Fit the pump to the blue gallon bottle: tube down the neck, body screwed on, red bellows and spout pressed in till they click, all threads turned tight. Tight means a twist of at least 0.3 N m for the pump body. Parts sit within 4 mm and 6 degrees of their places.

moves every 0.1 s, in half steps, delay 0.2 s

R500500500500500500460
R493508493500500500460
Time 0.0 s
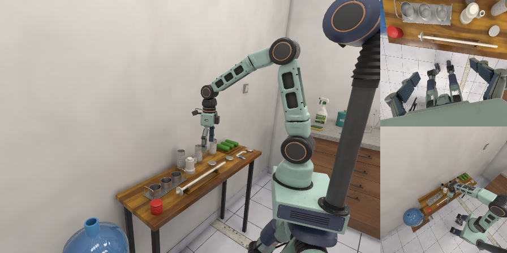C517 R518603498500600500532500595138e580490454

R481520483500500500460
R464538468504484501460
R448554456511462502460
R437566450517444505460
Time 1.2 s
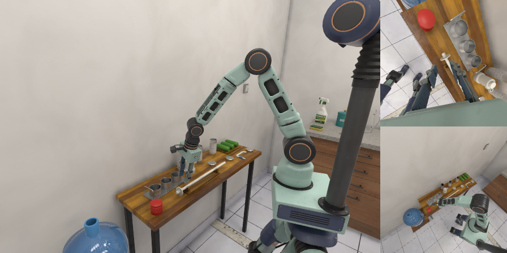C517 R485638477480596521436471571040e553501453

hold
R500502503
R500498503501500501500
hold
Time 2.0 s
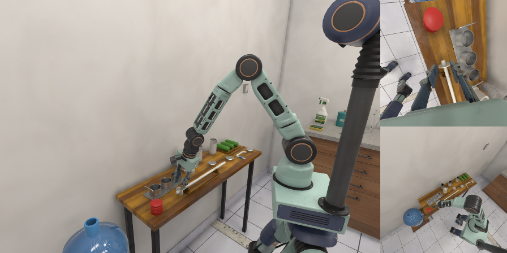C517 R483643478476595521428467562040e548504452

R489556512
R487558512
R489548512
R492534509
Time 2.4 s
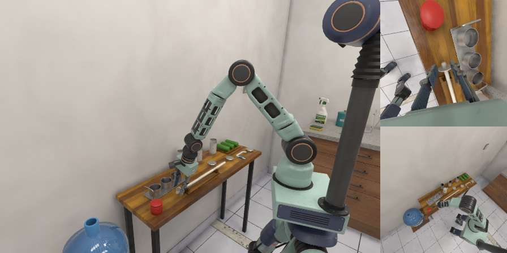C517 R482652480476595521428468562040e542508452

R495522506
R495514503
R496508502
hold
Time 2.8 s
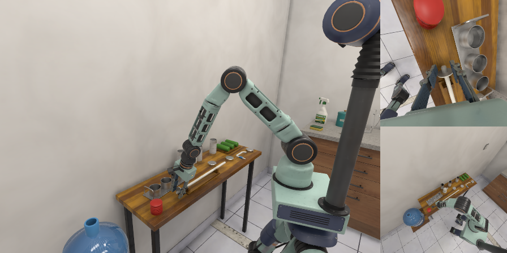C517 R480659481476595521428468562040e536514452

hold
R501500499500500500460
hold
R500500500
hold
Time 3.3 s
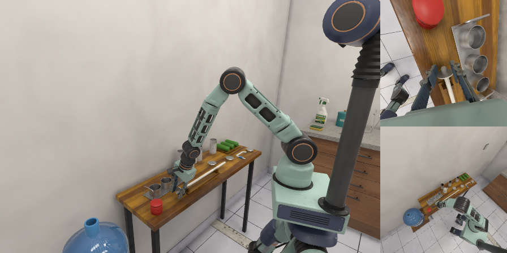C517 R480659482476595522428467562037e535515452

hold
hold
hold
R500488500
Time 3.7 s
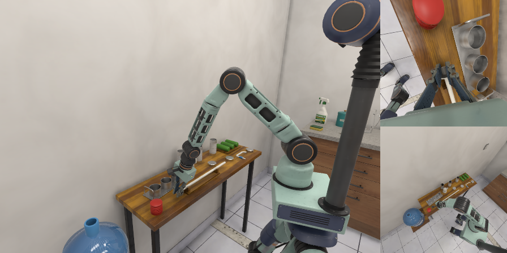C517 R480659482476595522428468562014e535515452

R500468500
R501438501
R501410501
R500390500
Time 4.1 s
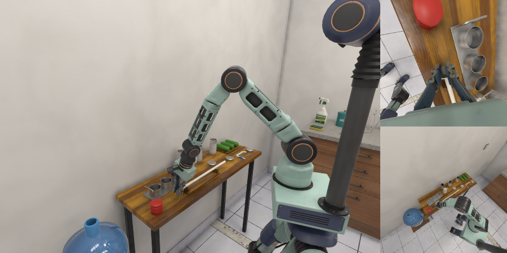C517 R480655481475595522429467562013e540511453

R497386497
R489390488503500503500
R479398476506500508500
R468398464507500517500
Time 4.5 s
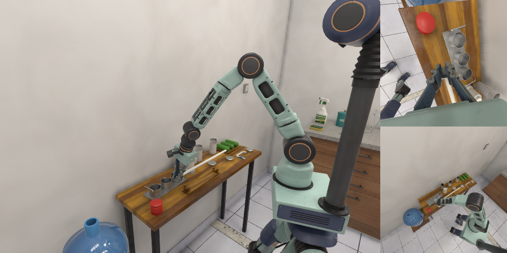C517 R479634481475594522429467562013e553501457

R464402460506500527500
R464402460502502534500
R466402460498502536500
R466398460496504534500
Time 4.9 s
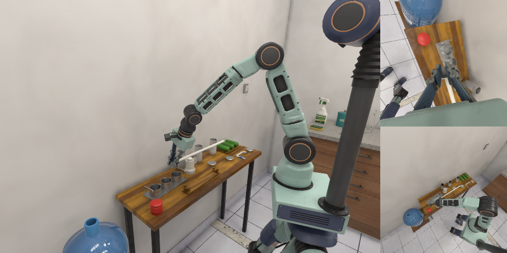C517 R473612475464590526434456560013e566494449

R468398461496504534500
R468398461495506536500
R471400463494506534500
R472398462494508534500
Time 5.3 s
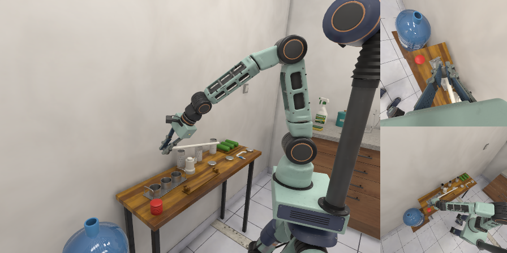C517 R466590466442578525449442563013e581489442

R471398461494508534500
R469394459492510536500
R471396461489512536500
R469398457488514538500
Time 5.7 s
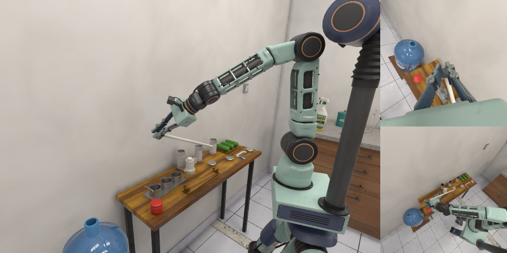C517 R460568457425562525469435569014e592487439

R469402454487516539500
R467408450485518541500
R469420448484518542500
R469436448481520542500
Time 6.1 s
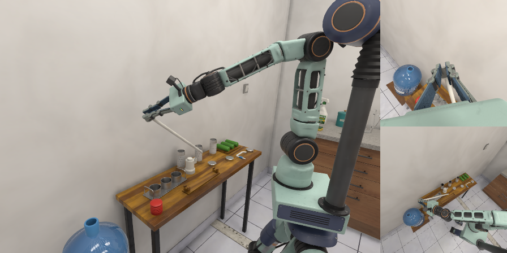C517 R453544446413539530498437578014e595487438

R469450448478520542500
R469468448475520540500
R470484447473520540500
R473502449468518539500
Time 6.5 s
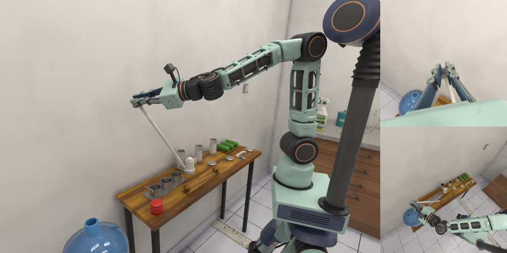C517 R446531435409517539527454584014e585488436

R474518451465512536500
R479524460466506532500
R486522477472502526500
R492514488480500517500
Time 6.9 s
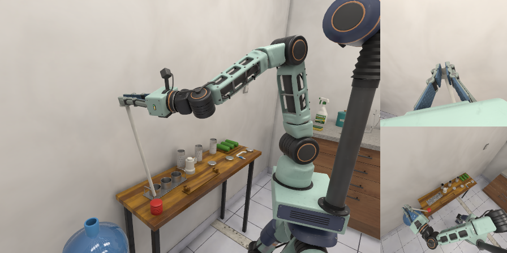C517 R440532424412504547546485588014e569492432

R498506496
hold
hold
hold
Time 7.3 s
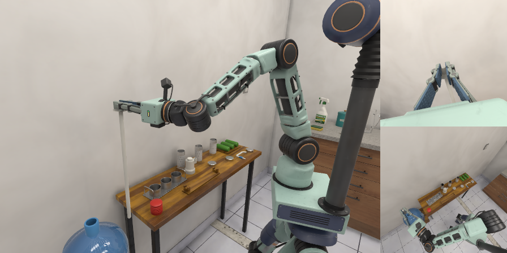C517 R439534421412500547547500588013e566494431

B504501500
B516504500
R497502500 B531508500
R492506501500500500500 B544511499
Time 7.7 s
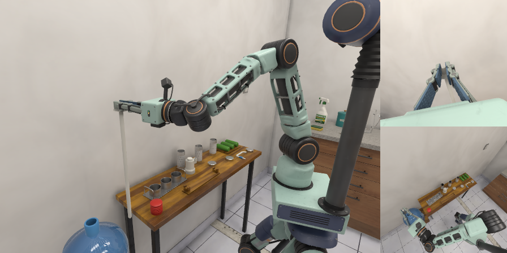C517 R438534422412500547547500588013e564493431

B551513499
B555514499
B554514500
B547512500
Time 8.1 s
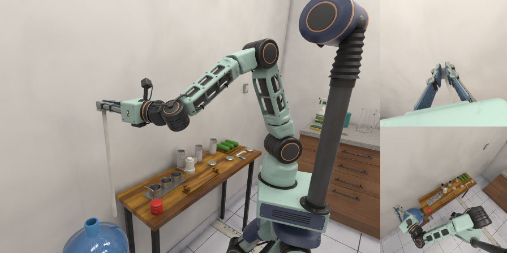C517 R421535423412500547547500588013e548494433

R503498500 B535509499
B522505499
hold
hold
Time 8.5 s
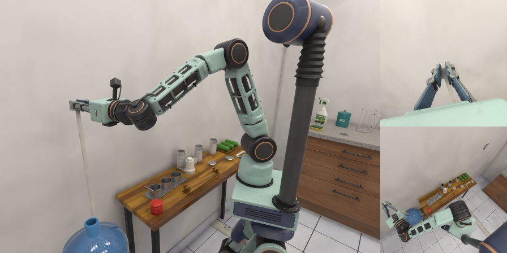C517 R399535425412500547547500588013e526494434

hold
hold
hold
hold
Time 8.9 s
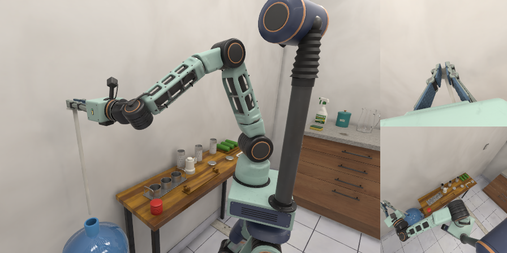C517 R398534425412500547547500588013e525493435

hold
R497510497
R493520496498500499500
R493530496
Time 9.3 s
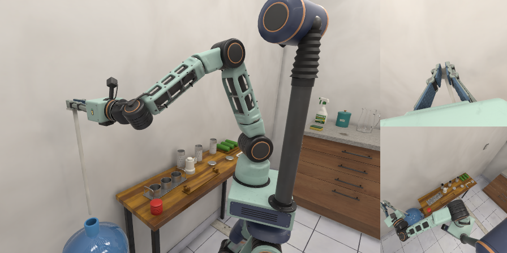C517 R398535426412500547547500588013e525494435

R498534499
R501540498
R500540500
R500546500
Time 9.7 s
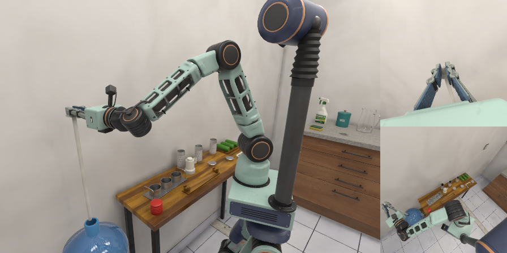C517 R397541425412501547547500588013e521495434

R500552500
R500562500
R500574500
R500586500
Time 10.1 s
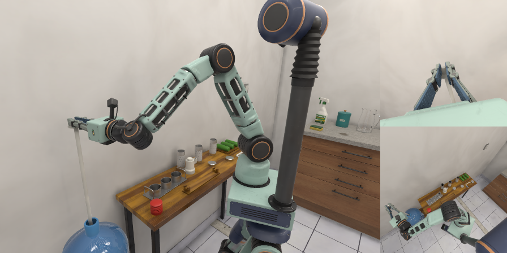C517 R397552425412501547547500588013e516498433

R498596499
R498604499
R500602500
R502600501500500497500
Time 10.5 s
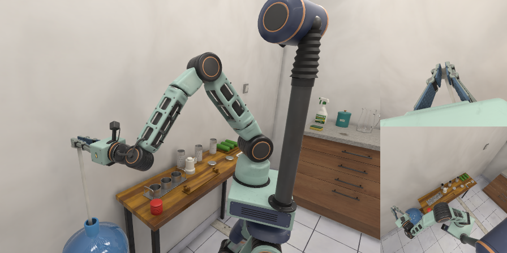C517 R397571425412501547547500588013e506505430

R500602500
R498604499
R500600500
R502602501
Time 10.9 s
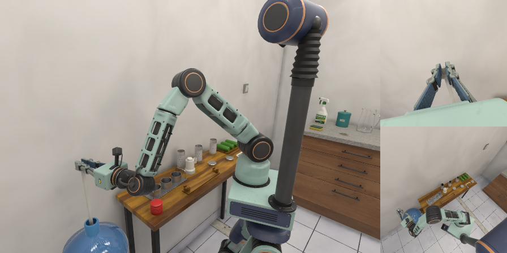C517 R397593425412501547547500588013e493517426

R500600500
R500604500
R500602500
R500600500
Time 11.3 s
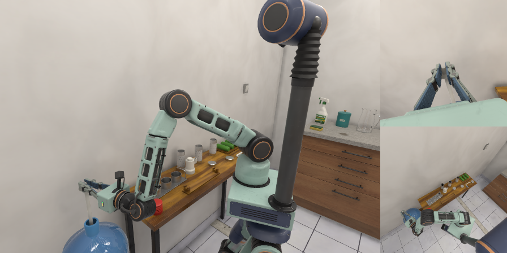C517 R397619425412501548548500588013e480537421

R500596500
R501586498
R501564498
R500534500
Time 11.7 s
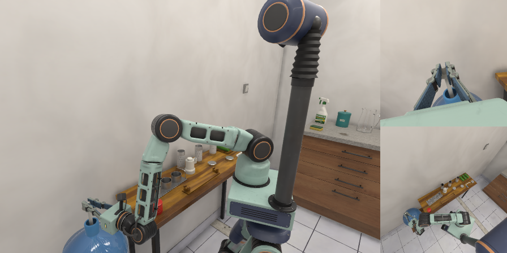C517 R397637425412501548548500588013e475552418

hold
R500500500
hold
R502502501
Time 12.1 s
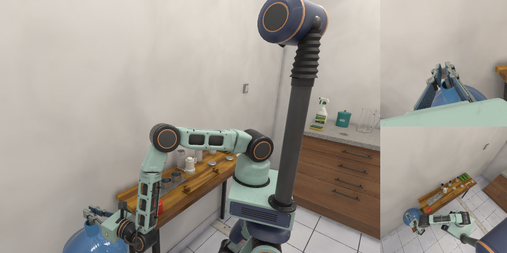C517 R397644425412502547547500588013e474560417

R502514501
R503528500
R501528498
R500524500
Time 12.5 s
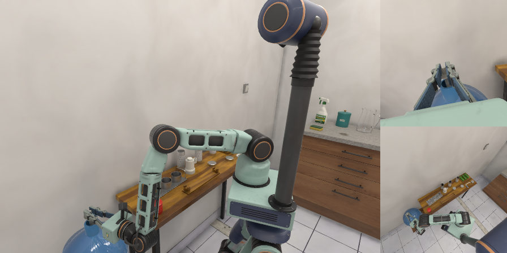C517 R397647425412502547547500588013e473562417

R500520500
R500518500
R500512500
R500508500
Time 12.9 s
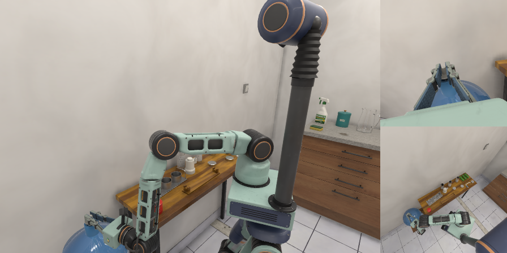C517 R397651425412502547547500588013e473566416

hold
hold
hold
R500498500500500500540
R500498500500500500540
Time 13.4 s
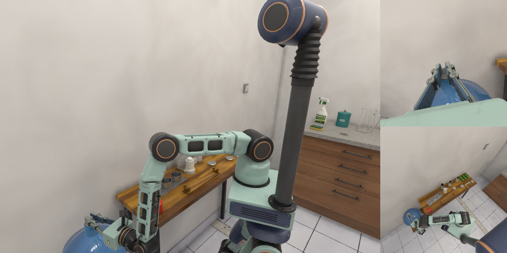C517 R397652425412502547547500588013e473568416

R500498500500500500540
R504498498500500500540
R521498489500500500540
R538490478500500500529
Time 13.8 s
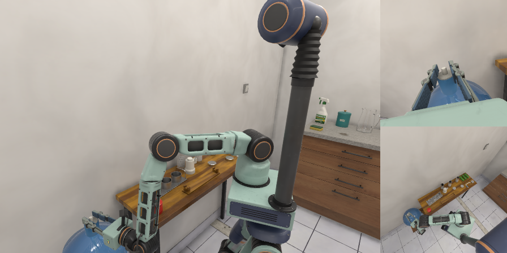C517 R397652425412502547547500588041e473567416

R545454473
R541412478e516418500
R525384490e521396516
R509378505
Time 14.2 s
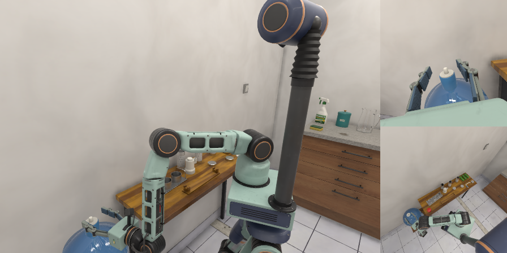C517 R405645420412502547547500588076e474563414

R499388531
R499396558
R500420588
R501438605499502502500
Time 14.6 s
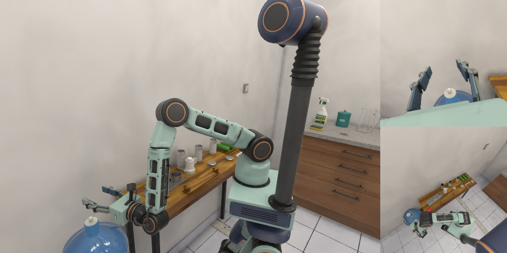C517 R407620424412502547547500588076e480539419

R502448613492512503500
R503452615483524507500
R503452615474536509500
R503452615465546509500
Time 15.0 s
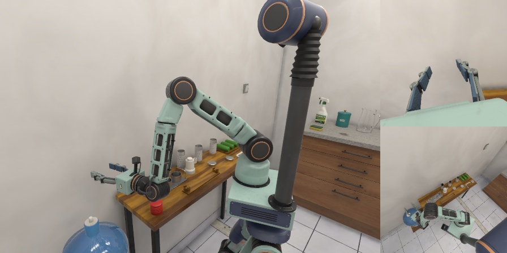C517 R407607447415503552552504585076e487523432

R506456609461550511500
R508460603460552512500
R516468597461552514500
R529478592460550515500
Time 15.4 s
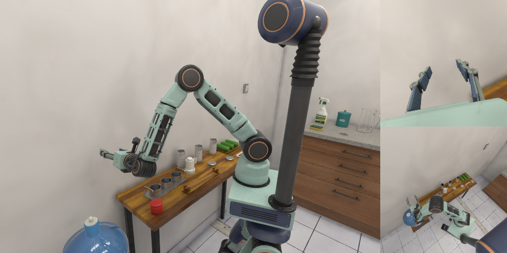C517 R408597471436514575576528559076e494514442

R548496582460550515500
R563508571460548515500
R565518557464542514500
R563518550468538512500
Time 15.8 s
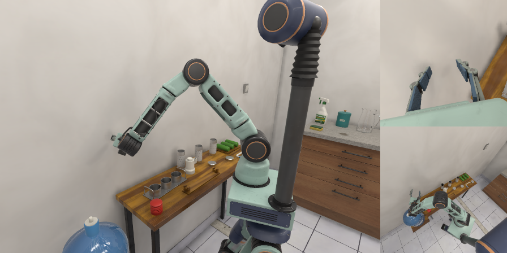C517 R416594489465534587586549516076e499509450

R561522546468536512500e528478495
R572522555463540515500e537470485
R582524559459544517500e546470508
R589528568454548519500
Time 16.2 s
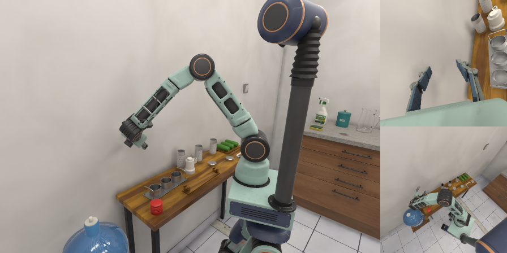C517 R429598501485554583579557478076e505505453

R591530569453546517500
R591528566453542517500
R594528569452542519500
R595530570452540519500
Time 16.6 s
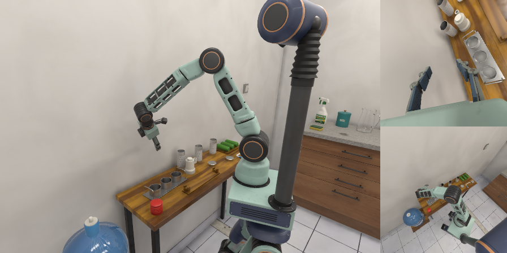C517 R451605517503581559553549431076e519498461

R594530569454538516500
R594528569456534514500
R592530571457532513500e545514577
R592532571461530511500
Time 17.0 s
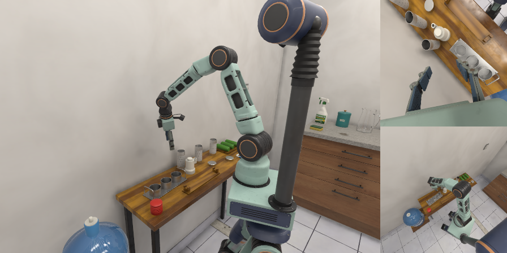C517 R471611533504596527525525406076e530497473

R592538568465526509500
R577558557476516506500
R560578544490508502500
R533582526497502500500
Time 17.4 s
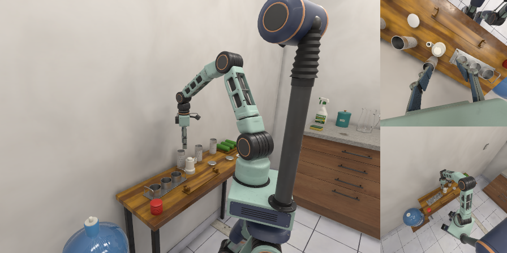C517 R490620547500600501506501400076e537503490

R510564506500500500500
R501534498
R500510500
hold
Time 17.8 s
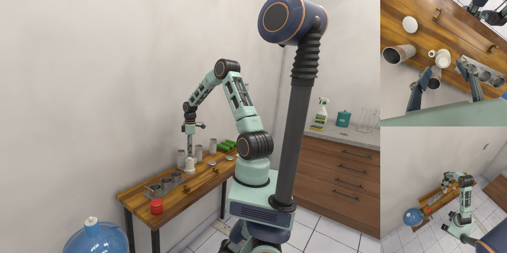C517 R494634551500600499505499400076e536508497

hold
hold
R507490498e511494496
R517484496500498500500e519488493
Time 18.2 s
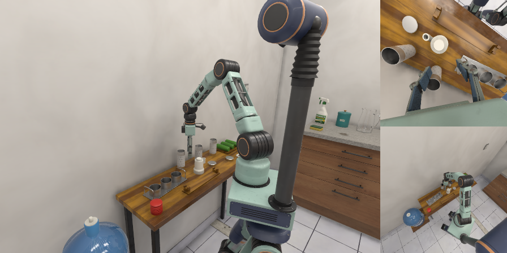C517 R494634551500600500505500400076e536508497

R542498497500494500500
R561518500500492500500
R560526505500492500500
R543520506
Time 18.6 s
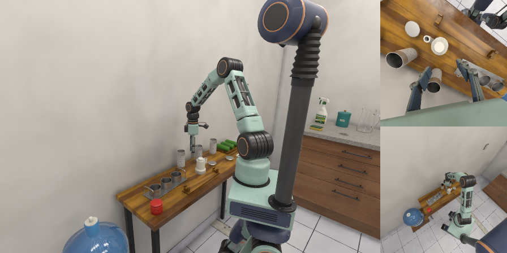C517 R501633550500600500508500400076e539506496

R523512504
R507504501
hold
hold
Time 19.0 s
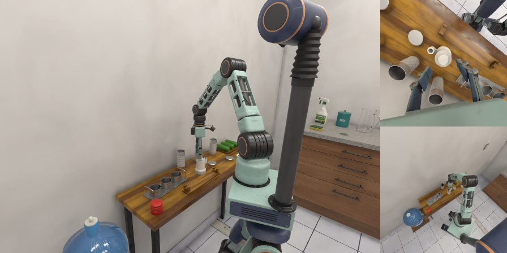C517 R509637551500600500510500401076e543507497

R511518499
R521536500500498500500
R518546500
R511546499
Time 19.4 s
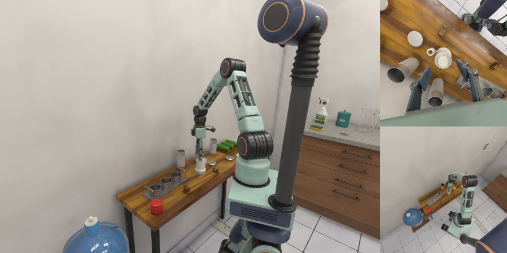C517 R510640551500600500511500401076e543507498

R504538498
R500528500
R500518500e501510511
R500510500e503508508
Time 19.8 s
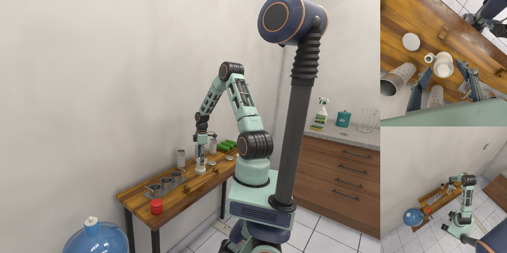C517 R512649551500600500511500401076e542512503

R500504500
hold
hold
R500500500500500500460
R500500500500500500460
